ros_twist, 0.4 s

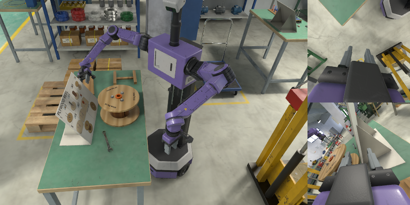R 532 -401 1019, 57 81 -15, 66 -56 -50, 50. L 530 440 1077, 0 0 -100, -100 -2 0, 40. Base. Camera 1093 857 1981, -54 -53 -66, -72 69 3

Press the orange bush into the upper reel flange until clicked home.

right_twist: {linear: {x: -0.085, y: -0.048, z: 0.055}, angular: {x: 0.00, y: 0.00, z: 0.00}}
right_gripper: {position: 0.050}
left_twist: {linear: {x: 0.000, y: 0.000, z: 0.000}, angular: {x: 0.00, y: 0.00, z: 0.00}}
left_gripper: {position: 0.040}
cmd_vel: {linear: {x: 0.000, y: 0.000}, angular: {z: 0.000}}
